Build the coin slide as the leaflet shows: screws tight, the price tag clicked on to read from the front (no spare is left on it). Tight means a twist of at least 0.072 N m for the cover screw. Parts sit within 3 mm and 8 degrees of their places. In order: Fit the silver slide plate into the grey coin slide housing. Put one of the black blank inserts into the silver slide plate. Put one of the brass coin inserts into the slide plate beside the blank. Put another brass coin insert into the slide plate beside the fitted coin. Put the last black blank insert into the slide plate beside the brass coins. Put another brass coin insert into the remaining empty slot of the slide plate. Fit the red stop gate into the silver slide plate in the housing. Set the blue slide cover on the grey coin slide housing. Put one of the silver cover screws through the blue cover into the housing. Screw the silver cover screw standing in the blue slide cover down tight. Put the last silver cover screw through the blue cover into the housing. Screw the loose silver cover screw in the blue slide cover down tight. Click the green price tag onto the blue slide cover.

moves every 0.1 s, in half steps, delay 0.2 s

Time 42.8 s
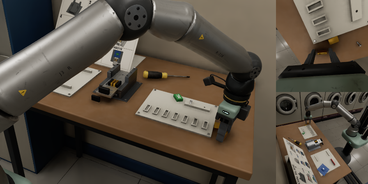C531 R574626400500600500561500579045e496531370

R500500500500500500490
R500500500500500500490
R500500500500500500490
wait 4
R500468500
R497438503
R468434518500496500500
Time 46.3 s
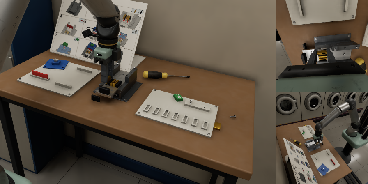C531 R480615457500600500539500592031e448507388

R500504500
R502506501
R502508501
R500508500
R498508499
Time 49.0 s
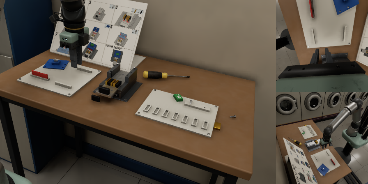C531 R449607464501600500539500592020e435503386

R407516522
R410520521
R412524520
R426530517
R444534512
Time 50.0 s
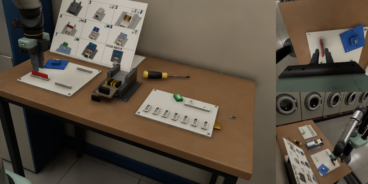C531 R413617472500600500539500592020e420510396

hold
hold
hold
R500514500
R500526500
R500530500
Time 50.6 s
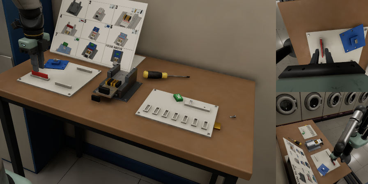C531 R413619472500600500539500592020e420510396

R501526498
R500516500
hold
hold
R500498500500498500480
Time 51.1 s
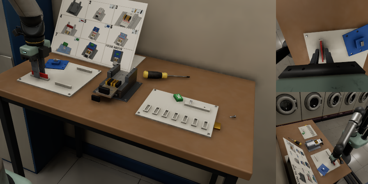C531 R413624472500600500539500592020e420513399

hold
hold
hold
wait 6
R500468500
R507438499
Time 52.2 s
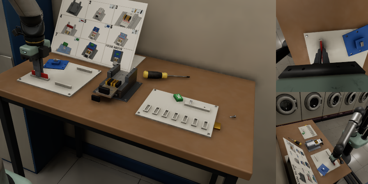C531 R413624472500600500538500593004e420512399

R539436496
R575452494
R594468492
R602480489
R605488490
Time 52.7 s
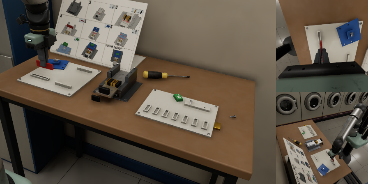C531 R425610471500600500538500593004e426506392

R605490490
R605488490500502500500e547500493
R605488490e549502494
R605490490
R605490490
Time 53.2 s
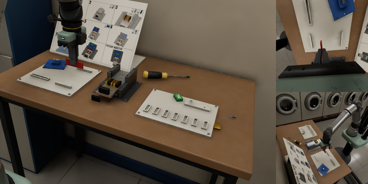C531 R451607468500600500538500592004e436506390

R605492490
R603498490
R590512490
R571524493501500498500
R540518498
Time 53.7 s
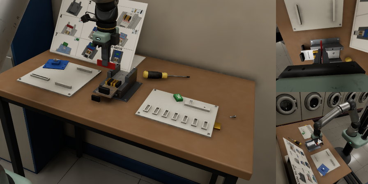C531 R481605465500600500538500592004e448509390

hold
hold
hold
hold
R500502500
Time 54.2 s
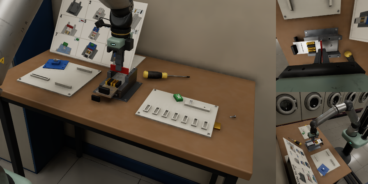C531 R490608464501600500538500592004e452511391

R500506500
R500508500
R500508500
R500508500
R500510500
hold
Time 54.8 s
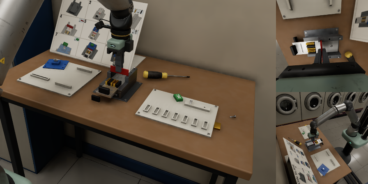C531 R490610464501600500538500592004e453512392

hold
hold
R503514499
R503526499
R503524499
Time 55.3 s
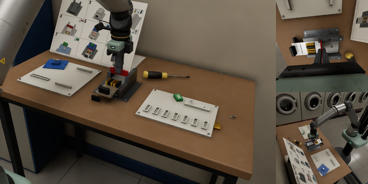C531 R490611464500600500538500592004e453513392

R503514499
R503506499
hold
hold
R500500500500500500500
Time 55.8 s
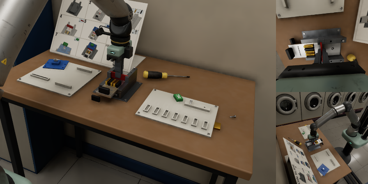C531 R490616464500600500538500592004e454514393

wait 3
R500500500500500500511
hold
hold
R500500500
hold
hold
R500470500
R495442502
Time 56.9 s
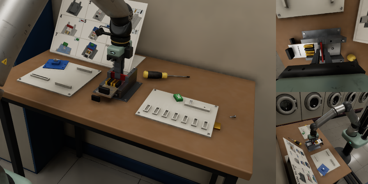C531 R490616464500600500538500592015e454514393

R465446519500494500500
R432470539498488499529
R412490550498486499500
R405504551500486500500
R404514553500486500500
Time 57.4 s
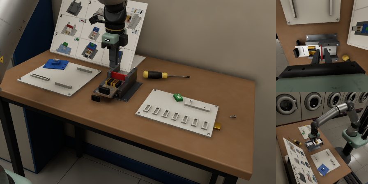C531 R480605470501600500533500594029e447512394

R404516553500486500500
R406514552502488501500
R406514552502488501500
R405514551500488500500
R405514551499488502500
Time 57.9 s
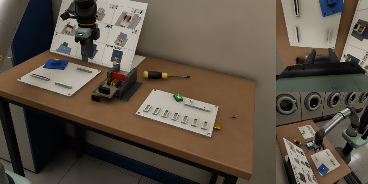C531 R453608485501600500520500598044e437518403

R406516552500486500500
R409522551500486500500
R419532543502488501500
R441536533502490501500
R468524518
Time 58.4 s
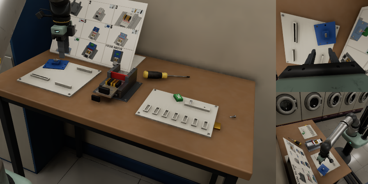C531 R429613498500600499509501600044e428528412

R489508506
hold
hold
R500516500
R500528500
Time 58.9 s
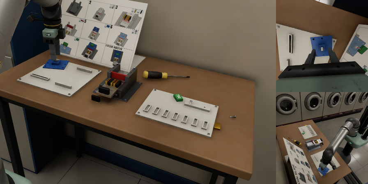C531 R421618502500600500504500600044e424534415

R502534501
R500530500
R500518500
hold
hold
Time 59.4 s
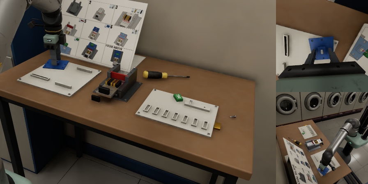C531 R421624502500600500504500600044e424537417

R500500500500500500460
R500500500500500500460
R500500500500500500473
hold
hold
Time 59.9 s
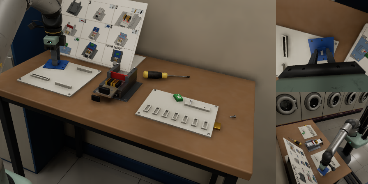C531 R421625503500600500504500600027e424537417

hold
R500470500e507490494
R503440497500496500500e509476489
R525436489500468500500
R546452481500438500500
R562470475500424500500
R565480472500420500500
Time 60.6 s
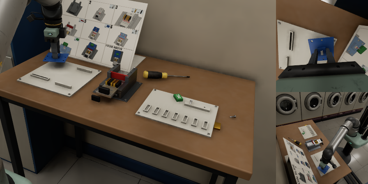C531 R423615502500600500493500600027e426532414

R570486470498418499500
R578486467498416499500
R581486466500416500500
R584486465500416500500
R582488464497416501500
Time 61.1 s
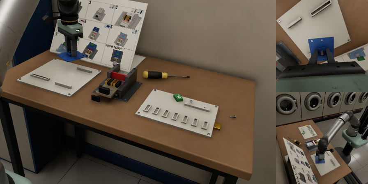C531 R442610494500600500425500567027e440524407

R582488464497416501500
R584488465500416500500e561492466
R582488464500416500500e562494464
R581488466500418500500
R578490469500418500500
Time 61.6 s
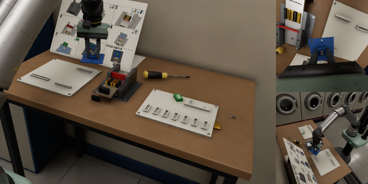C531 R466606484500600500400500491027e457520398

R570494470500416500500
R562500473500418500500
R557512475500428500500
R554522478500442500500
R533516486500466500500
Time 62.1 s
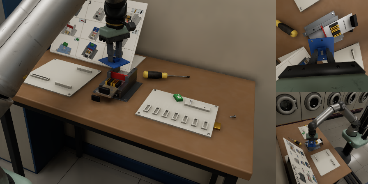C531 R486604475500600500437500422027e470520390

hold
hold
R499498502500500500500
hold
R498500499
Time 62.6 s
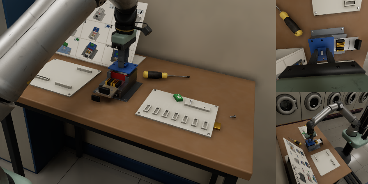C531 R493607472500600500461500408027e476522387

R498504499
R500506500
R500510500
R500510500
R501510498
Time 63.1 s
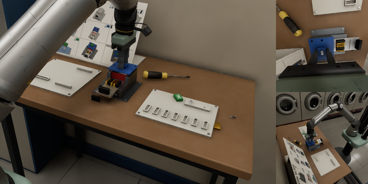C531 R493609472500600500461500408027e476523388

R501510498
hold
hold
R500502500500500500510
hold
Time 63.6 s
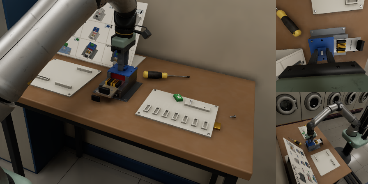C531 R493611472500600500462500408027e476523388

hold
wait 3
R500468500
R506442496500498500500
R534450482500490500500
R567476469500482500489
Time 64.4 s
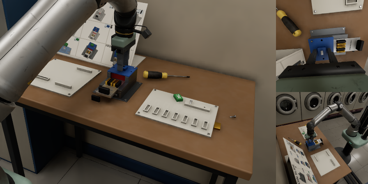C531 R493606472500600500462500408037e475521386

R582498458500480500500
R586512455500480500500
R588520456500480500500e544520471
R586522455500480500500e544524471
R586522455500480500500
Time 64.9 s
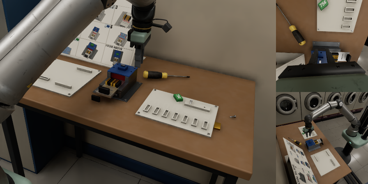C531 R513603462500600500478500402026e484523378

R585522457500482500500
R588522456501482498500
R586522455501480498500
R585524457500478500500
R582530458498478499500
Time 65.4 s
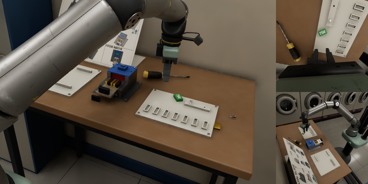C531 R537609449500600500497500400026e495531372

R568538465498484499500
R552538473500490500500
R529524485501494498500
R509508495
hold
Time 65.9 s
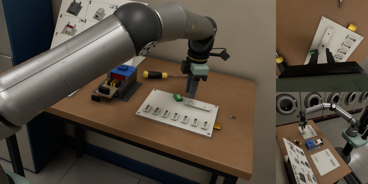C531 R555617440500600500512500401026e501540370

R500500500500500500500
R500502500
R499516502
R499530502
R499522502
